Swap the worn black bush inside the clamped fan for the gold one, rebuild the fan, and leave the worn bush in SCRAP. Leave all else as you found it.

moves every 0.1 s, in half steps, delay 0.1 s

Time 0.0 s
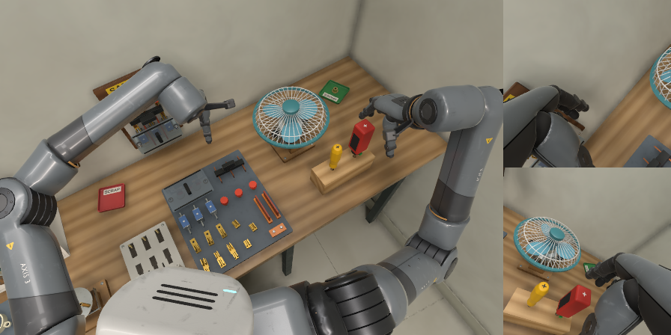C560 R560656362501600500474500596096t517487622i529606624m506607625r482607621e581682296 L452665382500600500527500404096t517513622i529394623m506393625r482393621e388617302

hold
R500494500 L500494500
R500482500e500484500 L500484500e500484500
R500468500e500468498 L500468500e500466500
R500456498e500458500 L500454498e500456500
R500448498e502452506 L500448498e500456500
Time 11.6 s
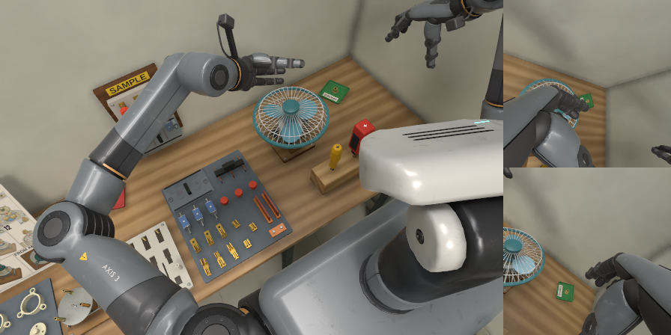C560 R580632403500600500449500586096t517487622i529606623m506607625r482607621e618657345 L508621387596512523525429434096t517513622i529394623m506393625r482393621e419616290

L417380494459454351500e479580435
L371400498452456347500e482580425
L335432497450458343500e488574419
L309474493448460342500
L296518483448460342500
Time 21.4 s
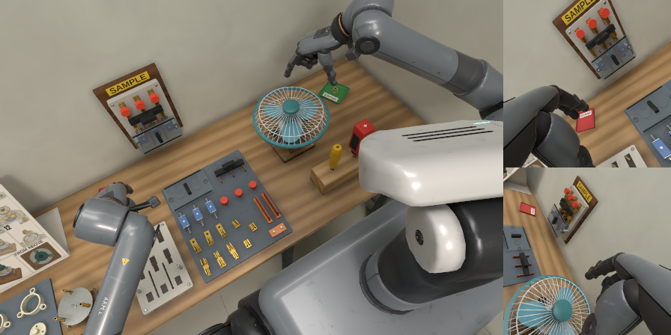C560 R523646401500600500409500542071t517487622i529605624m506544580r487540570e620634358 L412672322500600500556500417096t517513622i529394623m506393625r487460567e421645213

Ri500499501m500500495
R496508504t500506502i499489502
R489520513t500511502i498483500
R479544520t500512501
R472570524t500511499i499490492
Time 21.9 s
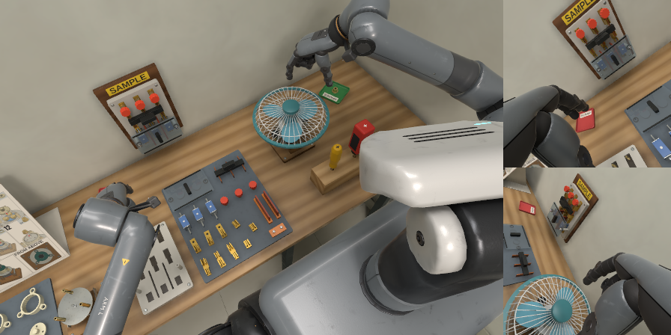C560 R522649403500600500409500542056t517495624i528591625m506544575r487540567e619635358 L412672322500600500556500417096t517513622i529394623m506393625r487460567e421645213

R468588529t500509494
R468594529t500512495i500494498r500501499
R474588522t501525500i499480494m500500498r500500497
R481574515t500500499i500501498m500500501r500500499
R491548509t500501498i500501500m500500501
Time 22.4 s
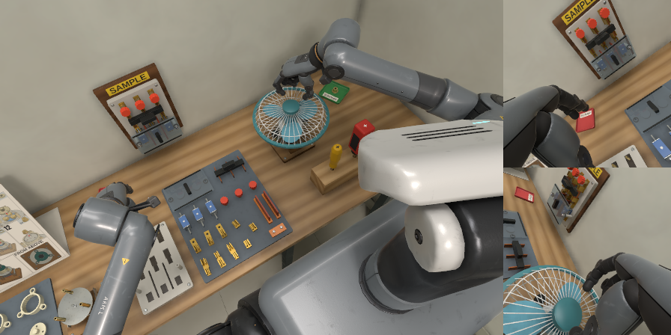C560 R514673410500600500409501542024t517518621i526572617m506544574r487540566e612644359 L412672322500600500556500417096t517513622i529394623m506393625r487460567e421645213

R496520502t501510495i500494499m500500498r500501499
Rt500495496i501505500m500500499r500500501
Rt500499501i500499499r500501500
Rt500506500i500493498m500500498r500500498
R500504502t501518498i499482495m500500497
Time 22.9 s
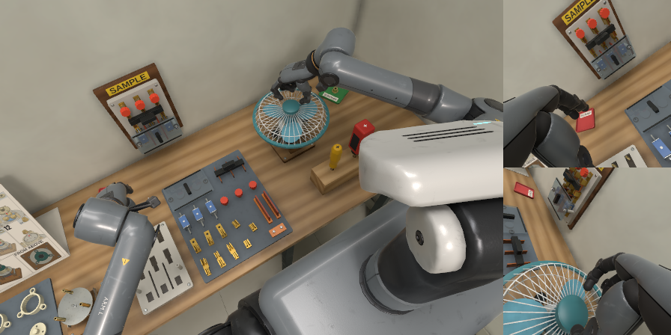C560 R513677411500600500409500542029t517515619i527577617m506544574r487541566e611647359 L412672322500600500556500417096t517513622i529394623m506393625r487460567e421645213

R500510502t501515497i499488496m500500497r500500497
R498512502t501507497i500496499m500500497r500500497
R498512504t499485493i502516497m500500504r500500504
R498510502t499477499i502521504
Rt499480501r500500504
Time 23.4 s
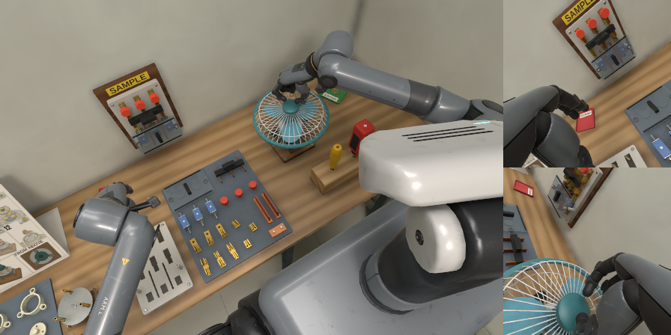C560 R513680412500600500409500542017t518524613i526571612m506544572r487540564e611648359 L412672322500600500556500417096t517513622i529394623m506393625r487460567e421645213

hold
hold
R500502502
R500512502
R500522500
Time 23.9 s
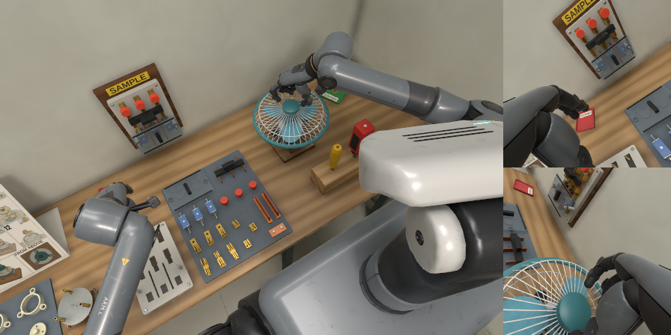C560 R512681412500600500409500542039t517508616i527583617m506544575r487540567e610648359 L412672322500600500556500417096t517513622i529394623m506393625r487460567e421645213

R500526500
R500524500
R500514498
R502506498
hold
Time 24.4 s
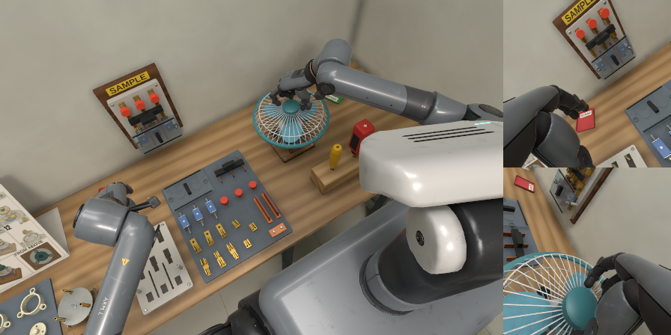C560 R513685412500600500409500542039t517509615i527584617m506544575r487540567e610650358 L412672322500600500556500417096t517513622i529394623m506393625r487460567e421645213

hold
R500506500t500506493i499494493
R500508500t500511492i499489492
R500510500500500502500t500512494i499489494
R500506500t501507500i500497500
R498504500t502518499i499484496m500500497r500500498
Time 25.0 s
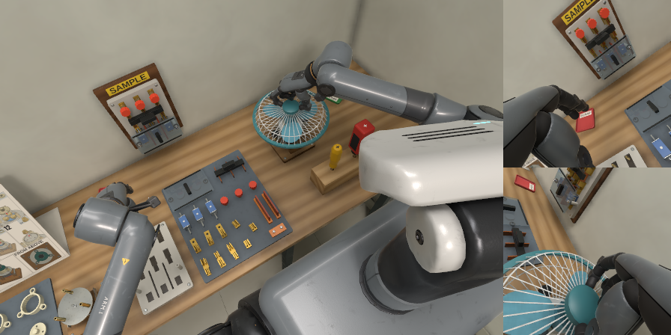C560 R513687412500600500409500542029t517515609i527577610m506544575r487540567e611650357 L412672322500600500556500417096t517513622i529394623m506393625r487460567e421645213

R498506500t503531493i498472488r500500497
R498508500t504536489i498468484m500500497
Rt504535488i497469483m500500497r500500497
R498498502m500500497r500500497
R500486502m500500497
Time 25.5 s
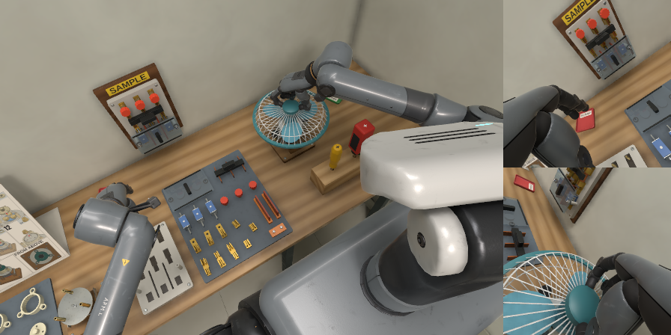C560 R513687412500600500409500542027t516516610i527576611m506544570r487541562e610651357 L412672322500600500556500417096t517513622i529394623m506393625r487460567e421645213

R500476502m500500497r500500497
R498470502
R498468500t505534487m500500497r500501497
hold
Rt509534487m500500497r500501498
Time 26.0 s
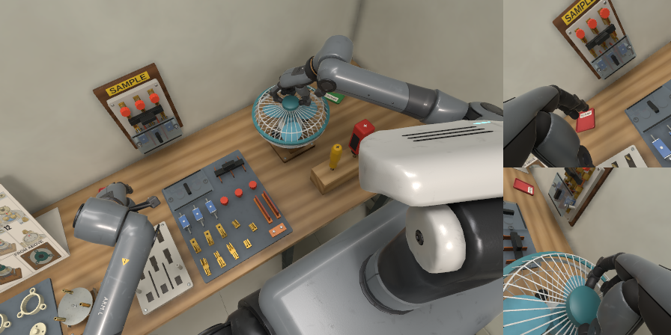C560 R512682412500600500409500542026t513517610i527576611m506544566r487541559e611649358 L412672322500600500556500417096t517513622i529394623m506393625r487460567e421645213

hold
R500500502
Rm500501499r500501499
hold
R502498500
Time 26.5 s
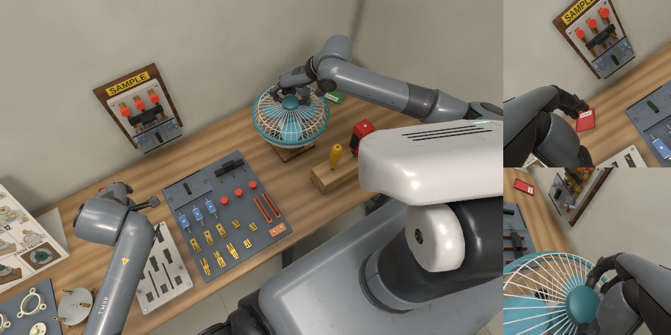C560 R512682412500600500409500542027t514517610i527576611m506545563r486542557e611649358 L412672322500600500556500417096t517513622i529394623m506393625r487460567e421645213

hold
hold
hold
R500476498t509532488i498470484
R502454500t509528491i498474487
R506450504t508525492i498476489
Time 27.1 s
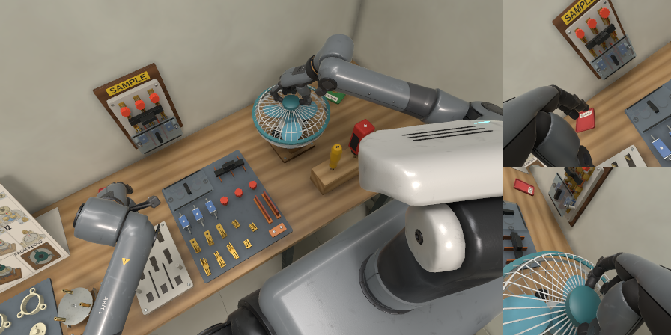C560 R513681412500600500409500542027t514517610i527576611m506545563r486543557e611648358 L412672322500600500556500417096t517513622i529394623m506393625r487460567e421645213

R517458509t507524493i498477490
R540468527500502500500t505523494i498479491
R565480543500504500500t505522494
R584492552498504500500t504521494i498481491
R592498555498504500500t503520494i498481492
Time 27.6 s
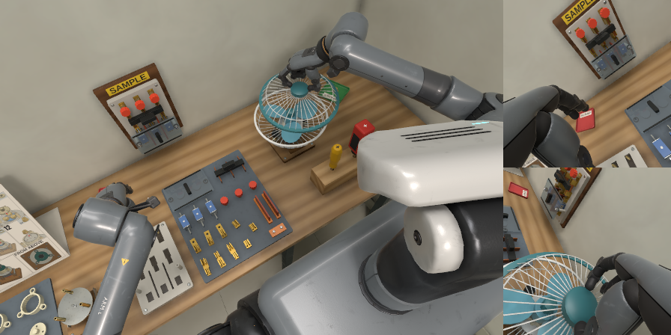C560 R521670418500600500410499543027t518517611i527576611m506545563r486543557e615643358 L412672322500600500556500417096t517513622i529394623m506393625r487460567e421645213

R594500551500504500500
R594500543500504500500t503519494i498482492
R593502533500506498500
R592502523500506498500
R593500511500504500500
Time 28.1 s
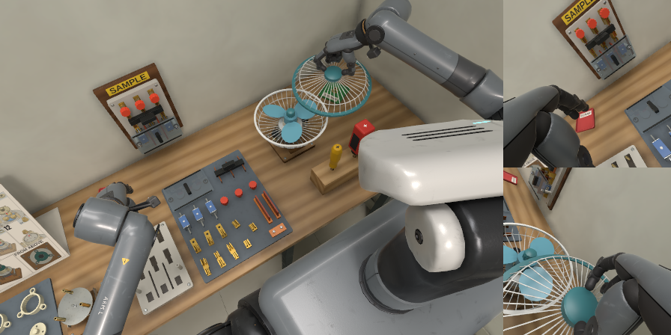C560 R547671430499600500412500547027t518517610i527576611m506545563r486543557e624638352 L412672322500600500556500417096t517513622i529394623m506393625r487460567e421645213

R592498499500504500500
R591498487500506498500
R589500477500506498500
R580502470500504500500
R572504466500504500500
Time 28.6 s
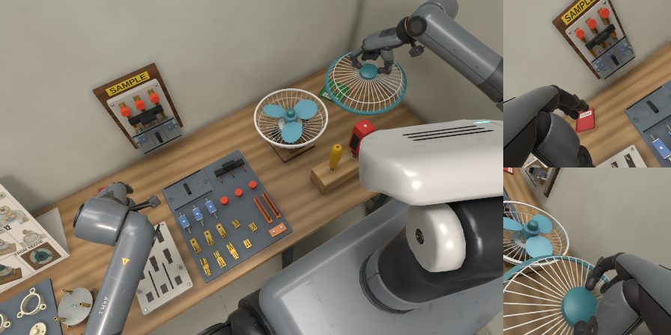C560 R572671429500600500414500551027t518517610i527576611m506545563r486543557e635636341 L412672322500600500556500417096t517513622i529394623m506393625r487460567e421645213

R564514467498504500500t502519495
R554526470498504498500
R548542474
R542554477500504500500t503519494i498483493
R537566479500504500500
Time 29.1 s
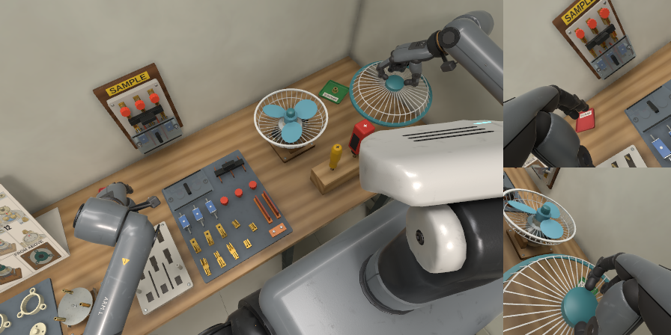C560 R589676421500600500416500554027t517517611i527575610m506545563r486543557e640640327 L412672322500600500556500417096t517513622i529394623m506393625r487460567e421645213

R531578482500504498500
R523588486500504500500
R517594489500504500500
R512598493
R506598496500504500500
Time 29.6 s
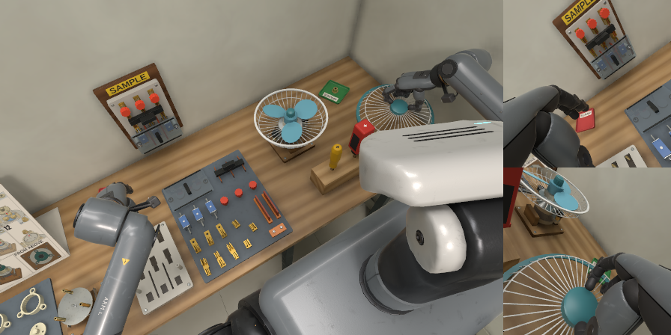C560 R598702416500600500418500557027t517517611i527576611m506545563r486543557e639650318 L412672322500600500556500417096t517513622i529394623m506393625r487460567e421645213

R502584496
R500564498
R500546500
R498532498
R500522498t502518496
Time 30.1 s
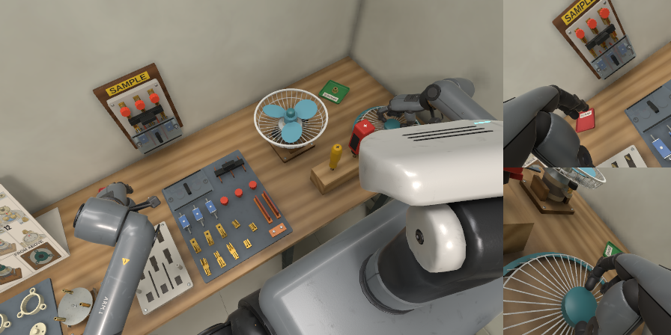C560 R598719416500600500419499559027t517517609i527576611m506545563r486543557e636656319 L412672322500600500556500417096t517513622i529394623m506393625r487460567e421645213

hold
hold
hold
R502510496t501514498i499487496
R502502496t501505500i500495499
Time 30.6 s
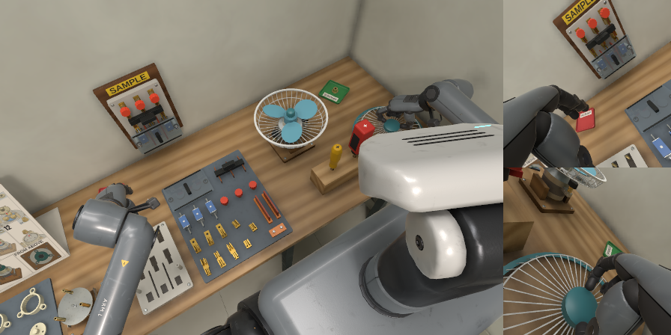C560 R598720416500600501419499559028t517516609i527576610m506545563r486543557e636656319 L412672321500600500556500417096t517513622i529394623m506393625r487460567e421645213

R502500498t500499500i500501500
R502498498t500498502
R502486498t500497503i500503500
R500468498t500497505i500503500
R500454500t500494507i501508506m500499502r500499502
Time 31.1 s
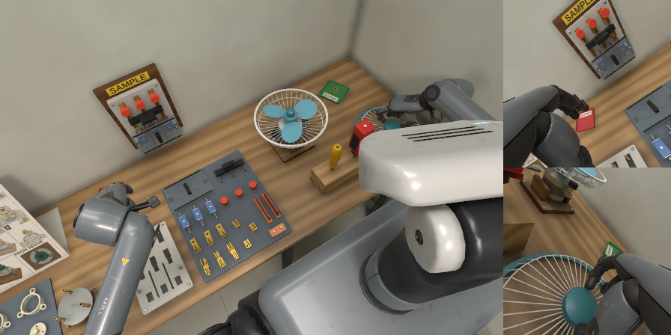C560 R599718416500600500419500559030t517514611i527577610m506545563r486543557e636655318 L412672322500600500556500417096t517513622i529394623m506393625r487460567e421645213

R500454500t500491511i501512514m500499507r500499505e514476499
R500470500t500488509i501511513m500498507r500499505
Rt500492505m500499507r500499505
Rm500500505r500499505
Rm500501504r500499504
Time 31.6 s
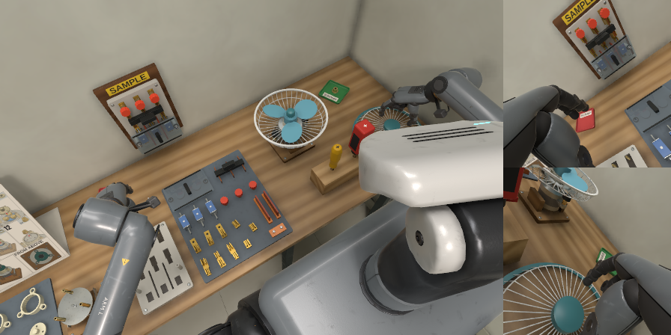C560 R598710416500600500419500559049t516501623i528592625m506543571r487541562e639651318 L412672322500600500556500417096t517513622i529394623m506393625r487460567e421645213

hold
Rt501499500i500502500m500500505r500500501
Rt501494500i501507500m500505522r500500501
Rt500490499i501512499m500524541
Rt500488498i501512498m500555543
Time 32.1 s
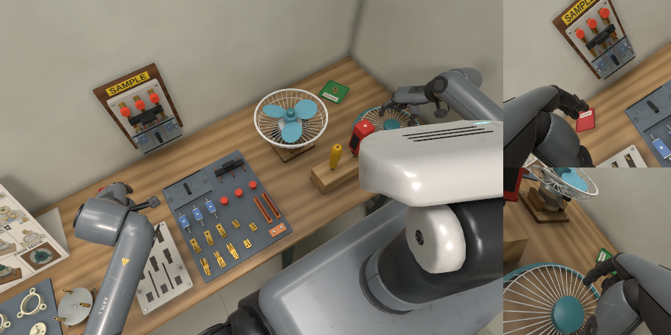C560 R598710416500600500419500559053t517499624i528594625m506543582r487540566e639651318 L412672322500600500556500417096t517513622i529394623m506393625r487460567e421645213

Rm500556527
Rm500537507
R500498500i500501500m500517500
hold
hold
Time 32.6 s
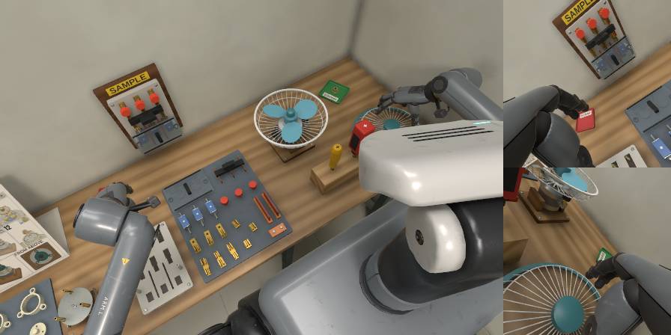C560 R598710416500600500419500559096t517488622i529606623m506604624r487540567e639651318 L412672322500600500556500417096t517513622i529394623m506393625r487460567e421645213

hold
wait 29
R486482503t500509502i499493502m500497500
R468464506500498500500t500515502i499488501m500492500
R445458512t500517502i499485501m500489500
R423460518500496500500t500513500i499489500m500489500
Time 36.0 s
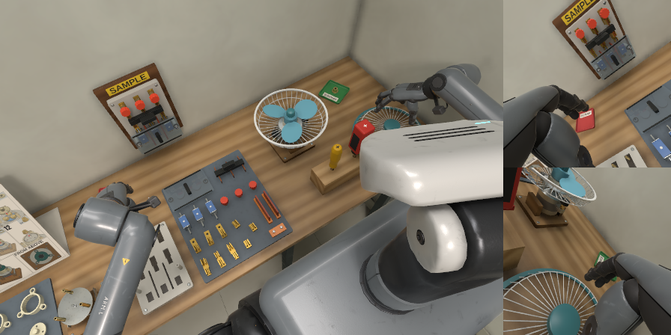C560 R595706416500600500419500558090t517495623i528599625m506604625r487540567e639650319 L412672322500600500556500417096t517513622i529394623m506393625r487460567e421645213

R411464521500494500500t500511500i499490500m500488500
R409468519500494500500t500505500i499490500m500488500
R407468513500494500500t500506500i500497500m500488500
R406468509500494500500i500496500m500495500
R408470505500492500500m500495500
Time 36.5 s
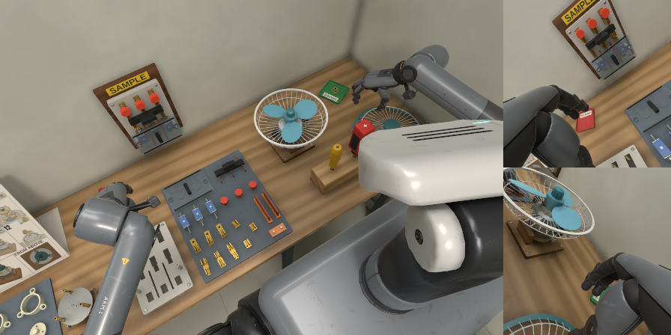C560 R571696421500600500416500554057t517510624i527583625m506585625r487540567e634649332 L412672322500600500556500417096t517513622i529394623m506393625r487460567e421645213

R406468499500492502500t500506499i500495499m500497499r500500499
R405468493502494502500t500501500i500499500m500498500r500500501
R407470489502494500500t500508499i500495499m500495499r500500499
R406468483500492500500t500498500i500501500m500500501r500500501
R408468479500492502500m500501500
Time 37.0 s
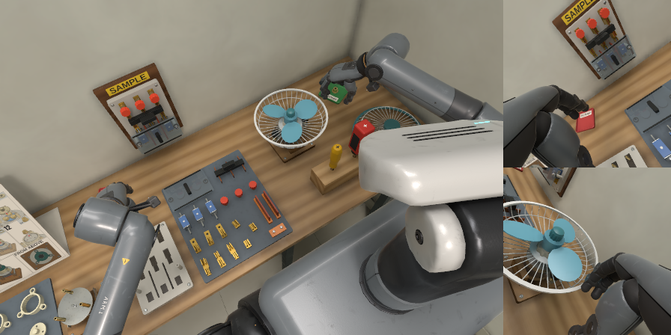C560 R546688420500600500413500549047t517516623i526579625m506579624r487540567e626650344 L412672322500600500556500417096t517513622i529394623m506393625r487460567e421645213

R408470475500494502500
R412472471500494500500
R415478470500494500500
R424486472
R444500478500498502500
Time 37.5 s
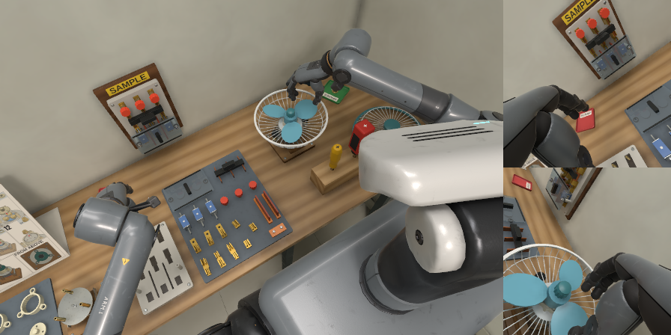C560 R521680414500600500410501543050t517514623i527580624m506580624r487540567e613652354 L412672322500600500556500417096t517513622i529394623m506393625r487460567e421645213

R465512487
R486512495
R496506498500498500500
hold
hold
